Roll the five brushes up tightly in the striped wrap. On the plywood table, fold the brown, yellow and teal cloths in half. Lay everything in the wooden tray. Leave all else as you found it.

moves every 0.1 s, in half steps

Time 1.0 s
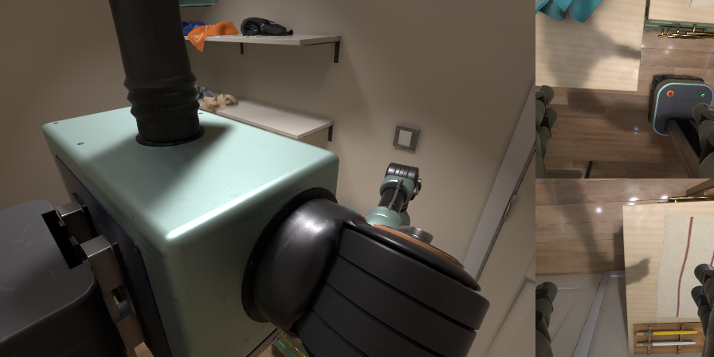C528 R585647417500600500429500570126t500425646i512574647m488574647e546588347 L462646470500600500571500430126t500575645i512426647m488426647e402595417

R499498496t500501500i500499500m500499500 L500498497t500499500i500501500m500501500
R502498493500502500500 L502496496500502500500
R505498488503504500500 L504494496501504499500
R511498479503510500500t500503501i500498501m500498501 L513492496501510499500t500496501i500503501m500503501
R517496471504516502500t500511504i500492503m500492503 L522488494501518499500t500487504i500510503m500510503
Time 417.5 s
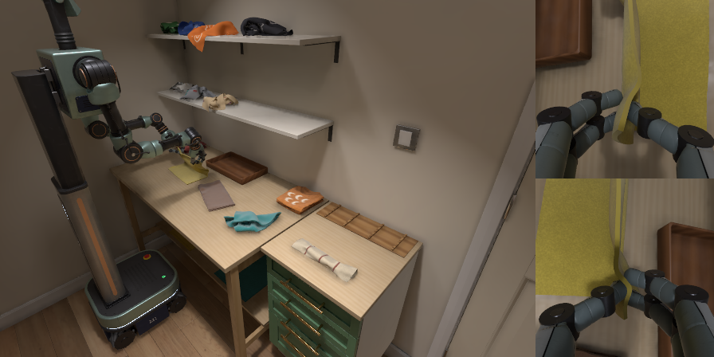C528 R396674631491584553561463570000t500495642i512507645m488507645e345619543 L359674668553584491430537439000t500508643i512490645m488493644e271619618

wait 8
R496500496499500499500
R492502494 L496500498501500501500
R488506492499500499500 L492506497503502503500
R485508489497500500500 L489510494504502504500
R480510486496502498500 L488512492502502506500
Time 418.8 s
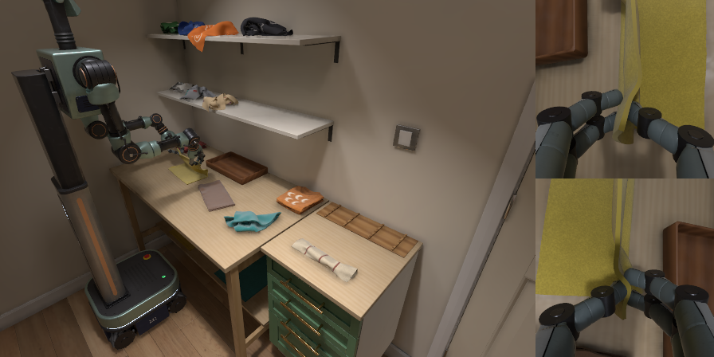C528 R394676629491585552561464571000t500495642i512507645m488507645e343619543 L358676668551586492429537440000t500508643i512490645m488493644e271619617

R477514483495502497500 L485514492504504507500
R477516483 L484516491504504507500
R478518482496500496500 L484516488504504507500
R480518483496500496500 L484516488507504507500
R480516483495502497500 L484516488507506507500
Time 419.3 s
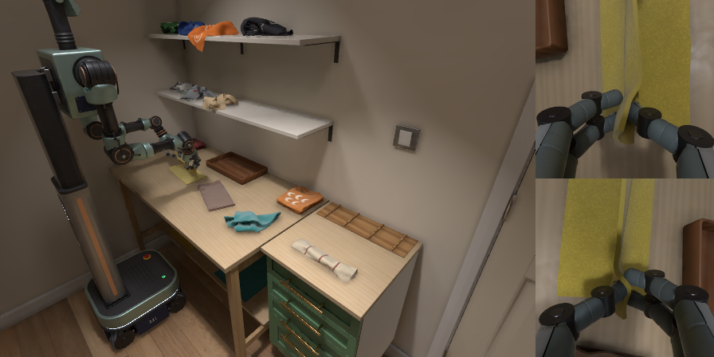C528 R388681625494587548560465571000t500495642i512507645m488507645e336619541 L354681665545589493424534444000t500508643i512490645m488493644e270619614

R480516483493502495500 L482518486505506509500
R480516483493500495500 L481518485505506512500
R480518483495500497500 L480518483506506510500
R483520483495502497500 L481518485505506509500
R485522486495502497500 L485522486504504507500
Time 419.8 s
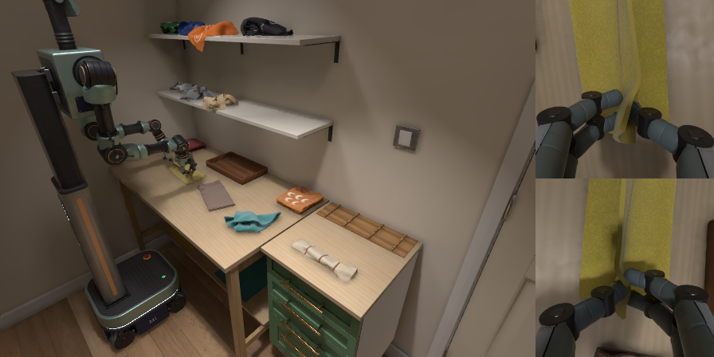C528 R383686621498590543560467572000t500495642i512507645m488507645e329618540 L349686661537593495418530450000t500508643i512490645m488493644e270619610

R491524490 L488526489
R489526494 L492524494
R492524494 L495522497
R496516496 L496514498
R500508497 L497508500
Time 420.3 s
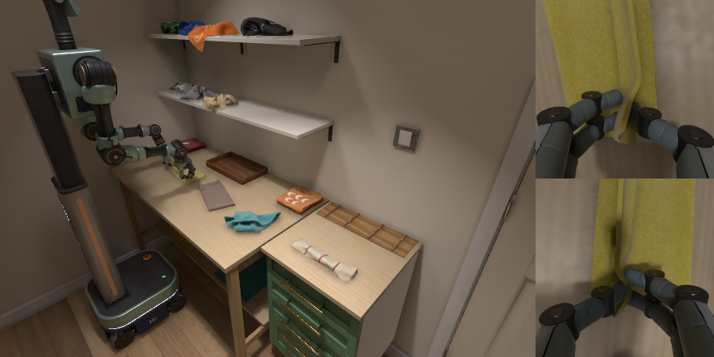C528 R382693619499591542560467573000t500495642i512507645m488507645e329618539 L347693660535594495418528451000t500508643i512490645m488493644e270619609

hold
hold
hold
R500494500 L500494500
R501488501 L503488503
R507478505 L507476507
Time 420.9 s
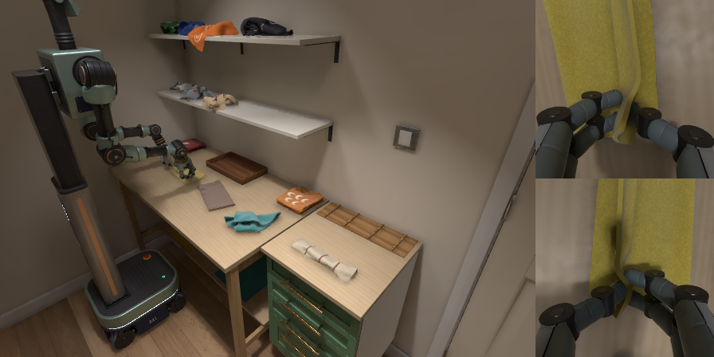C528 R382692620499591542560467573000t500495642i512507645m488507645e329618540 L347692660535594496418529451000t500508643i512490645m488493644e270619610

R512470508 L511468509
R515468511 L513466512
R516470512 L513470512
R516470512 L516470515
R518472514 L517472517
